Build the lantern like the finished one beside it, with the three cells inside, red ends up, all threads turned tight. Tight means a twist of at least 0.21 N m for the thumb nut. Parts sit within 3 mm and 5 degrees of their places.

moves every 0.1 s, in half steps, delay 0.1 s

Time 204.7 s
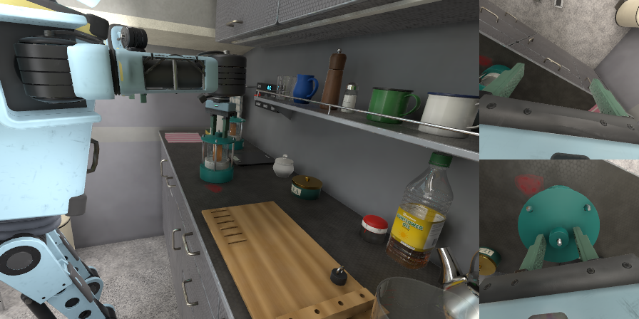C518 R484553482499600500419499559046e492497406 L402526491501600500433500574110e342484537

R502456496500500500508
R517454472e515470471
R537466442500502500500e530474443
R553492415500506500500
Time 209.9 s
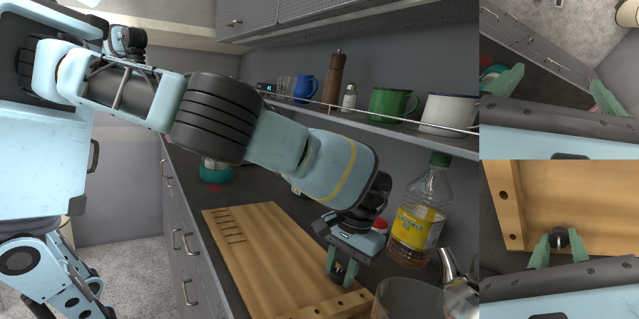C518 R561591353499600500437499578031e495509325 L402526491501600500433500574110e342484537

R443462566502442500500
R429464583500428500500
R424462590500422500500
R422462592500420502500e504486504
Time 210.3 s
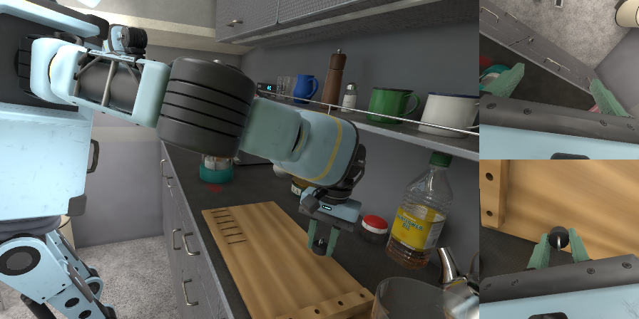C518 R550582365500600501413499549031e493506320 L402526491501600500433500574110e342484537

R422462590500420502500e509486513
R424462592502422500500e512490519
R424464592502422500500
R424462592500420500500
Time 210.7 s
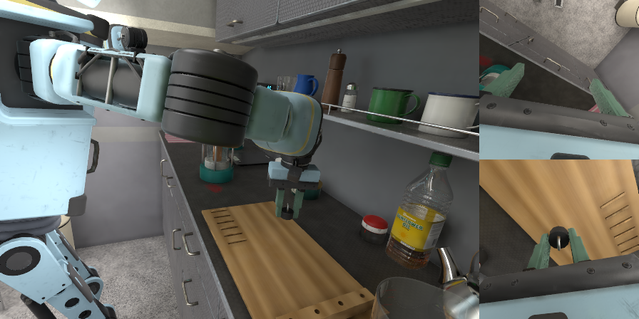C518 R534574385500600500400500492031e494503322 L402526491501600500433500574110e342484538

R426462591500422500500
R429464595500422502500
R433464599500420502500e528486573
R439462602500420500500e527482583
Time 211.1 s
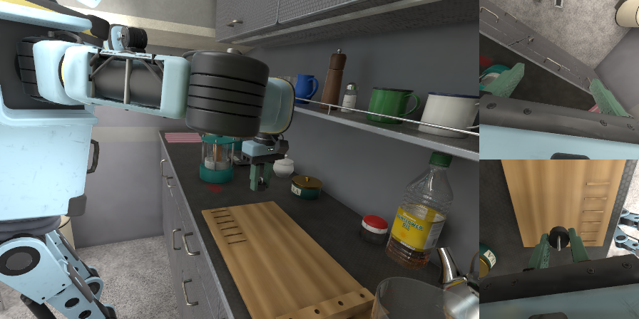C518 R518566405500600500422500437031e499502331 L402526491501600500433500574110e342484538

R443462602500420500500e524484591
R448464605500422500500e519486599
R454462610502422500500e513484604
R456460612502422500500e504482609
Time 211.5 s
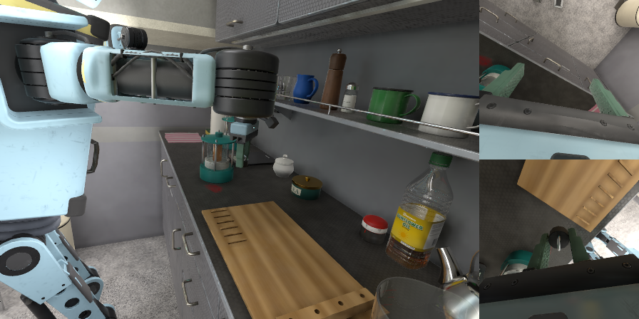C518 R505558427500600499471499404031e504499351 L402527491501600500432500574110e342484538

R456464610500422500500e498484610
R456462610500420498500e490484612
R456464610500420500500e480484612
R456460612502420500500e470482611
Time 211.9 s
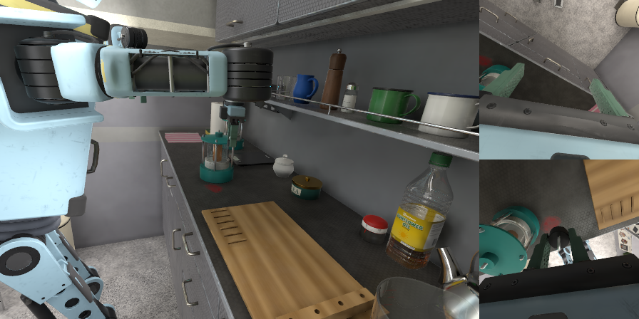C518 R496550451500600499529499404031e503495375 L402527491501600500432500574110e342484538

R456464610502422500500e462484611
R459472600500426498500e459488600
R466476587502434498500e459490584
R478496556502458500500
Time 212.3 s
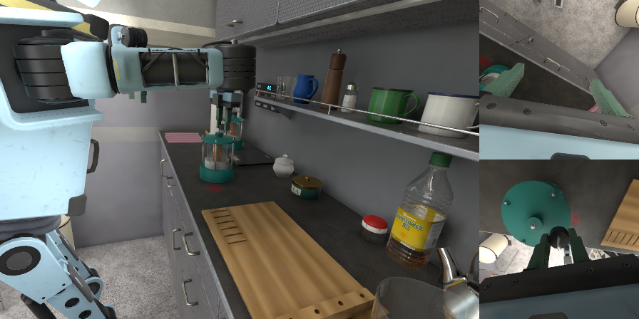C518 R487542474500600499576500435031e496492398 L402526491501600500433500574110e342484537

R489512525500482500500
R497518506
R500508502
R502502502
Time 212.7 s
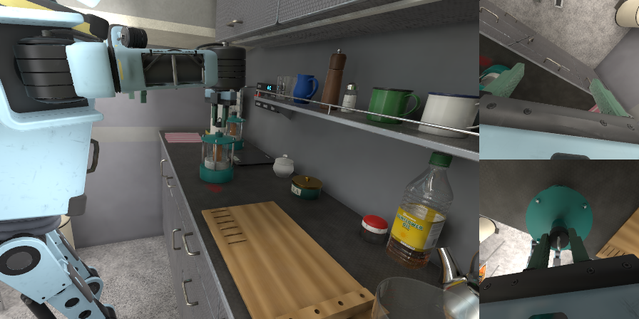C518 R483543482500600499588500452031e491492406 L402526491501600500433500574110e342484537

hold
hold
hold
R500502498500500500504
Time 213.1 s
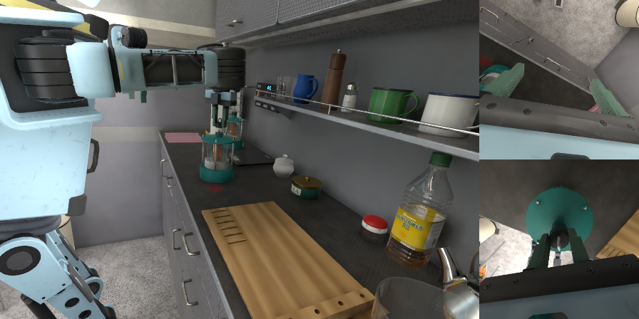C518 R484543482500600499588500452031e491493407 L402526491501600500433501574110e342484537

R498506498
R498512498
R500514498
R500514500500508500500
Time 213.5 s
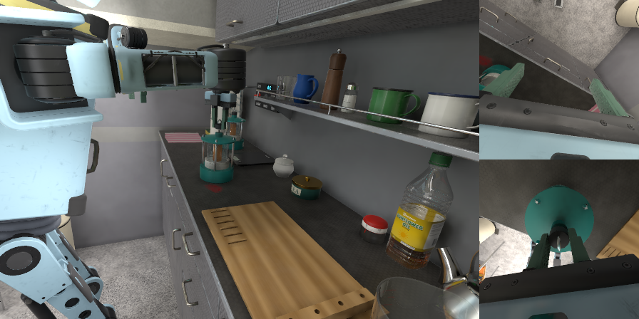C518 R483545482500600499588500452031e492493406 L402526491501600500433501574110e342484537

R500514500502522500500
R500512500500534500500
R500508500500542500500
R502506500500552500500
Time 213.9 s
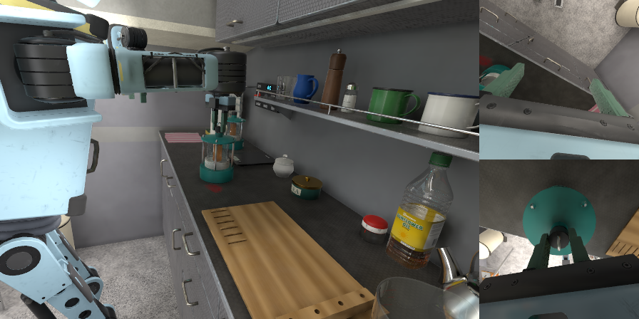C518 R483547482500600500577500437031e492495406 L402526491501600500433501574110e342484537

R502506500500566500500
R502506498500576500500
R502506498500580500500
R502506498500582500500
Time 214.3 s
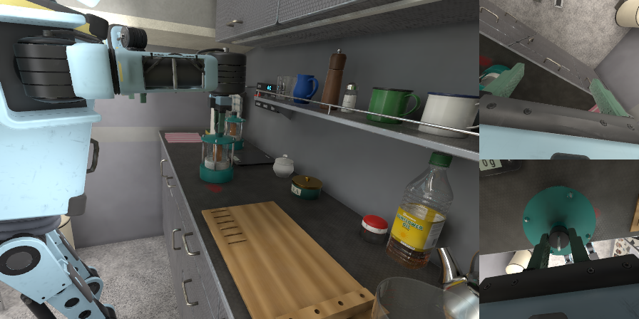C518 R483547482500600500538500408031e492495406 L402526491501600500433501574110e342484537

R502504498500582500500
R502504498500580500500
R502506498500580500500
R502506498500580500500
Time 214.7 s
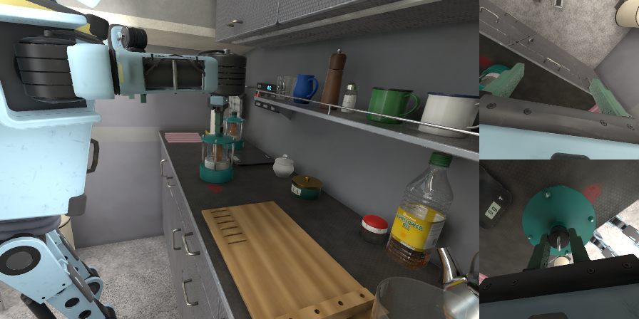C518 R483547482500600500480500402031e492496406 L402526491501600500433501574110e342484537

R502504498500582500500
R502506496500582500500
R502506496500580500500
R502506496500580500500
